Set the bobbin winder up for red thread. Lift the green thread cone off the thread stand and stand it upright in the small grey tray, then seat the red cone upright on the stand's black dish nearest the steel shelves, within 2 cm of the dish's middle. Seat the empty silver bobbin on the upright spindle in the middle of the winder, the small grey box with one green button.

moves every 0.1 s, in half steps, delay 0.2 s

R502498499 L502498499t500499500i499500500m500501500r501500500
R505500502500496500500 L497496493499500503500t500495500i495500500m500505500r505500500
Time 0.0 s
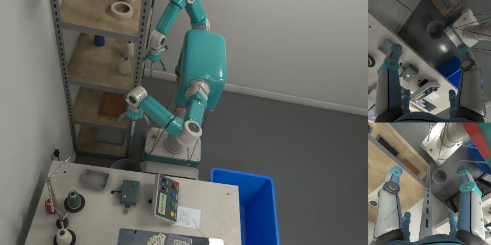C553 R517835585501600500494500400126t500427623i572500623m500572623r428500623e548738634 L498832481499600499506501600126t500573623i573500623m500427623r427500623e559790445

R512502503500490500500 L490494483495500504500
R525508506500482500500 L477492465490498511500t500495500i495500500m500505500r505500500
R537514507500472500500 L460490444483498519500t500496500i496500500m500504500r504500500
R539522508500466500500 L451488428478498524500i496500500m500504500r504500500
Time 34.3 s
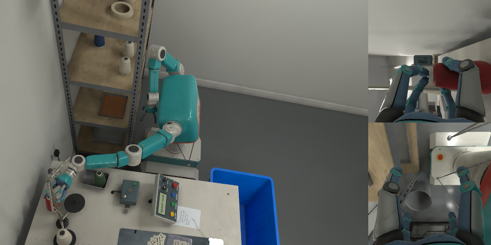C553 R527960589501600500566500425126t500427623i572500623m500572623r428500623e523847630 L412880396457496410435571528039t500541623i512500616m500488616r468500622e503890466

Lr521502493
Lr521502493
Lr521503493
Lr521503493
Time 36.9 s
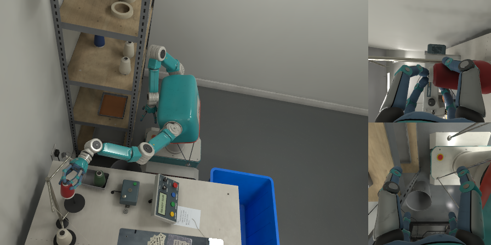C553 R527960589501600500566500425126t500427623i572500623m500572623r428500623e523847630 L434843397461501408431565531038t500540623i512500617m500489616r468500623e517876462

L505560497500490500500r521506493e514514487
L502564499500494500500r521506493
L502562499r520506493
L502560499500498500500r520507493
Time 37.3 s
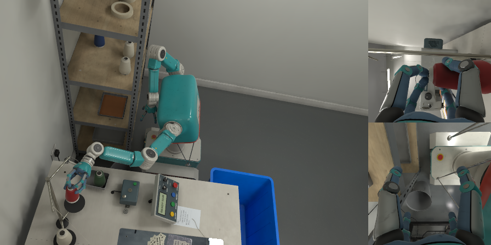C553 R527960589501600500566500425126t500427623i572500623m500572623r428500623e523847630 L438853396467501406429566526038t500540623i512500617m500489616r468500623e522880457

L503550501r520507493
L503538501r520507493
L502526499r520507494
L502516499r520507494
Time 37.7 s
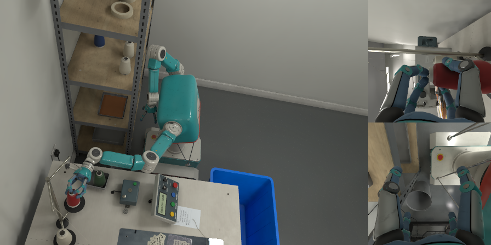C553 R527960589501600500566500425126t500427623i572500623m500572623r428500623e523847630 L438866397468501405429566524038t500540623i512500617m500489616r468500623e524883454

L503506501r520507494
L503500501r520507494
Lr520507493
L500500500r520507493
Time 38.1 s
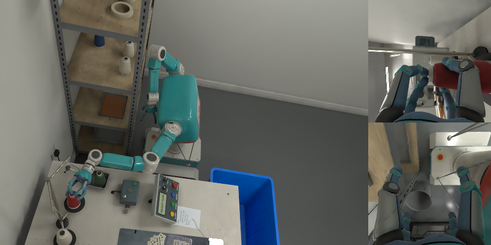C553 R527960589501600500566500425126t500427623i572500623m500572623r428500623e523847630 L438871396468501405428565524038t500540623i512500617m500489616r468500623e525884453

Lr520507493
Lm499499501r520508494
L502498499500500500500m499499501r520508494
Lm500501500r519507494
Lr519507494
Lr519507494
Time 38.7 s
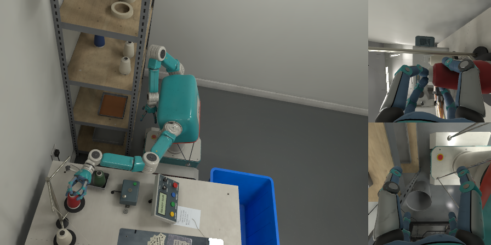C553 R527960589501600500566500425126t500427623i572500623m500572623r428500623e523847630 L438871396468500405428565524039t500540623i512500617m500488617r468500623e525884453

Lr519508494
Lm499499500r520508493
Lm499499500r520508493
Lm500500499r519508494
Lt501481495r518506494
Lt500491498m500501500r509503498
Lt500501500m500500501r500500501
Lt500502500i502500500m500498501r498500500
Lt500502500i503500501m500496501r497500500
Lt500503500i505500501m500495501r496500500
Lt500508500i517500504m500483504r490500500
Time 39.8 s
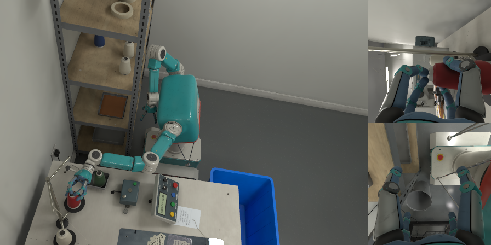C553 R527960589501600500566500425126t500427623i572500623m500572623r428500623e523847630 L438870396468500405428565524042t500543623i512500617m500488617r466500623e525884453

Lt500518500i533500506m500468506r480500500
Lt500515500i532500505m500468505r483500499
Lt500506500i524500503m500476503r490500500
Lt500496499i513500500m500487500r498500499
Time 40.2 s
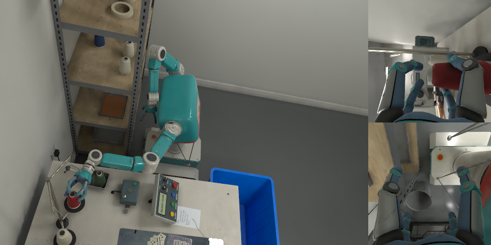C553 R527960589501600500566500425126t500427623i572500623m500572623r428500623e523847630 L438871396468501405428565524073t500555623i532500622m500468622r454500624e525884453

Lt500493500
Lt500494500r501500500
L503492507i502500500m500498500
L508486521
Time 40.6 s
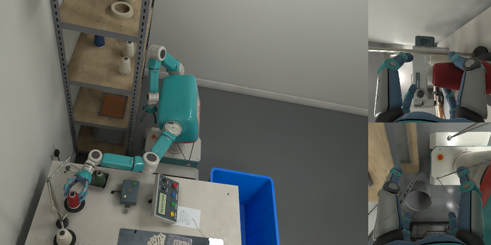C553 R527960589501600500566500425126t500427623i572500623m500572623r428500623e523847630 L438871396468500405428565524090t500554623i550500623m500450623r448500623e525884453

L513474538
L520462552502500499500
L521460550
L516468539500500500500
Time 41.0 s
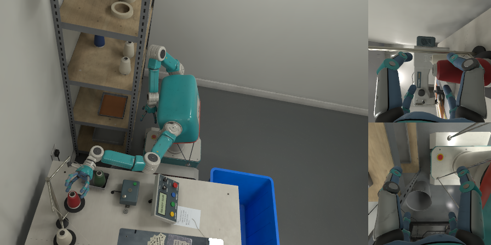C553 R527960589501600500566500425126t500427623i572500623m500572623r428500623e523847630 L439867402468501405428565524089t500552623i551500623m500449623r448500623e526884453

L508482523
hold
L503496501
hold
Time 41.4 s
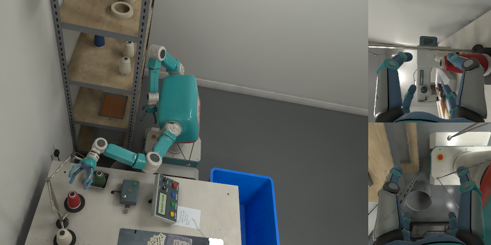C553 R527960589501600500566500425126t500427623i572500623m500572623r428500623e523847630 L442862409468501405429566525089t500552623i551500623m500449623r448500623e528883453

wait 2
R502492499 L500498500
R502486499e507488497 Le504488500
R500480500499500503500e513478494 Le506480499
R500476500e514474493 L503498501e508478498
R503476501e514474493 Le506478499
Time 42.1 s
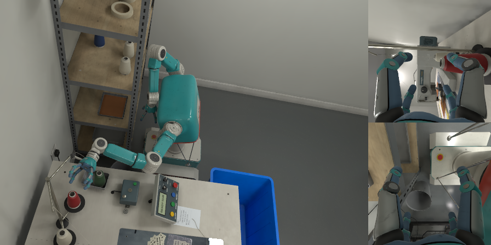C553 R527959589501600501566500425126t500427623i572500623m500572623r428500623e524846630 L442862409468501405429566525089t500552623i551500623m500449623r448500623e528882453

R502470499e514470493 L500502500e506472499
R503464501e514466493 Le508468498
R501462502e514462493 Le506466499
R500460500e514462493 L502500499e506464499
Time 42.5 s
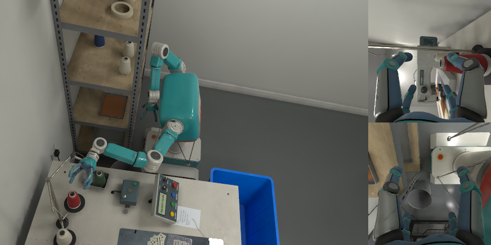C553 R527954589500600500566500425126t500427623i572500623m500572623r428500623e527839629 L442862410468501405429566525089t500552623i551500623m500449623r448500623e529876453

R502458499e515460495 Le505460502
R502456499e515458495 Le505460502
R500454500e515456495 Le503460501
R500454500e515456495 Le503460501
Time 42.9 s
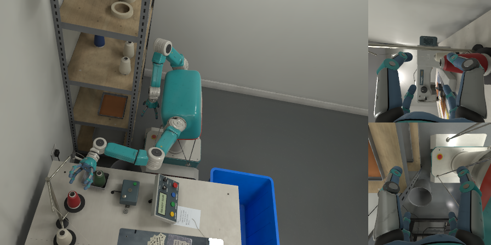C553 R527945589500600500566500425126t500427623i572500623m500572623r428500623e530830628 L442863409468501405429566525089t500552623i551500623m500449623r448500623e531868453

R503454501e514456496 Le501460502
R503454501e514458496 Le501460502
R502456499e513458494 Le499462503
R500458500e512460492 L503498501e499462503
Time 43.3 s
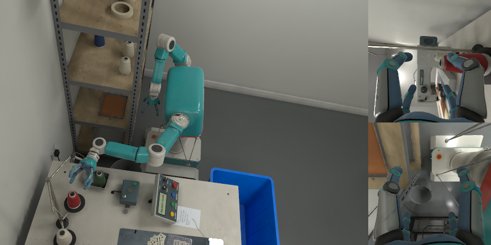C553 R527936589500600500566500425126t500427623i572500623m500572623r428500623e534821627 L442862409468501405429566525089t500552623i551500623m500449623r448500623e531860453

R500460500e512460492 Le497464504
R502462499e510464493 L503496501e497468504
R502466499e508468494 Le497472504
R501470502e509472496 Le497476504
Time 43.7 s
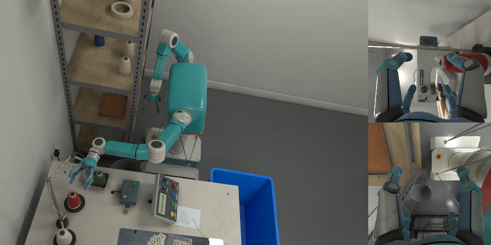C553 R527927589500600500566500425126t500427623i572500623m500572623r428500623e537811626 L442862410468501405429566525089t500552623i551500623m500449623r448500623e530852454

R501474502e509476496 L502496499e497480504
R502478499e508482494 Le498484501
R502482499e508486494
Re508490494
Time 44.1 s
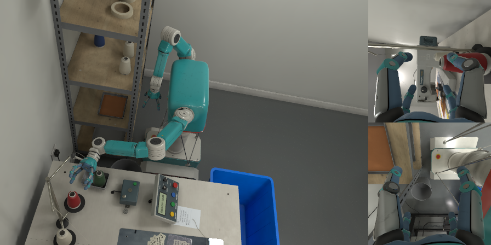C553 R527921589500600500566500425126t500427623i572500623m500572623r428500623e538805625 L442862410468501405429566525089t500552623i551500623m500449623r448500623e529846455

R500494500e506496495
R502494499501500497500e505498496
Re502500499
R500496500500500500500
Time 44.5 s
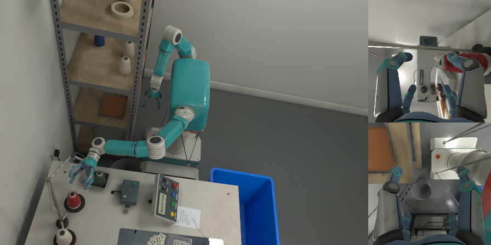C553 R527919589500600500566500425126t500427623i572500623m500572623r428500623e540803624 L442862409468501405429566525089t500552623i551500623m500449623r448500623e529845455

hold
Lt500498500i498500500m500502500r502500500
L508498498504500498500t500496500i494500500m500506500r506500500
L514502496510500498500t500499500i498500500m500501500r502500500
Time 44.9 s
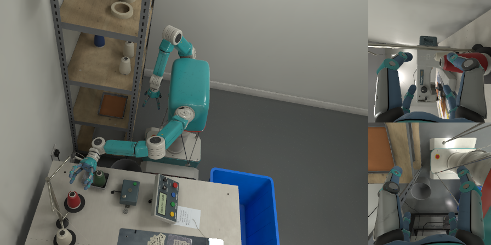C553 R527919589501600500566500425126t500427623i572500623m500572623r428500623e540803624 L442862409468501405429566525089t500551623i551500623m500449623r448500623e529845455

L525508488520502495500t500495500i493500500m500507500r507500500
L535516481528502494500t500501500i502500500m500498500r499500500
L543520480533500491500t500501500i502500500
L543522480535500490500m500497500
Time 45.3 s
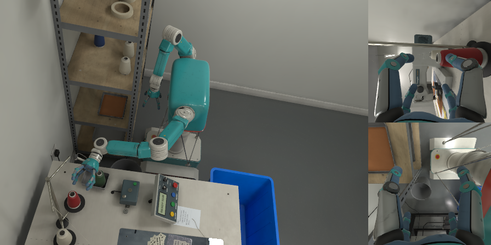C553 R527919589501600500566500425126t500427623i572500623m500572623r428500623e540803624 L446865408467512406431565532081t500548623i547500623m500453623r453500623e533844453

L543522480536502492500r498500500
L545524479536502492500
L545522479535502490500
L544522477535502490500
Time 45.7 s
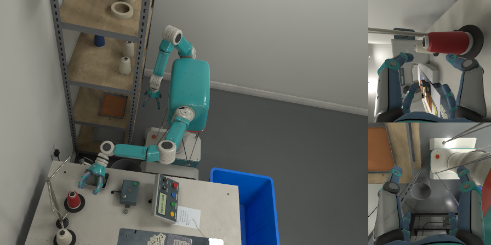C553 R527919589501600500566500425126t500427623i572500623m500572623r428500623e540803624 L455871404468538413435558549085t500550623i549500623m500451623r451500623e543844449

L544522477536500492500
L544522477536500492500
L543522480537502489500
L544524477537502489500
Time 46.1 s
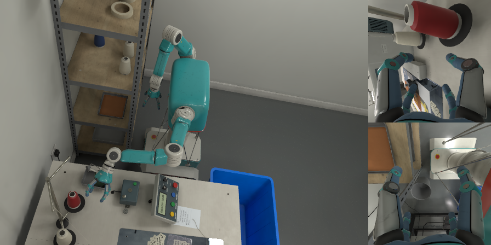C553 R527919589501600500566500425126t500427623i572500623m500572623r428500623e540803624 L464877399471561427439547564085t500550623i549500623m500451623r451500623e551845447

L544524477535500490500
L544524477535500490500
L544524477536500492500
L544526477538502491500
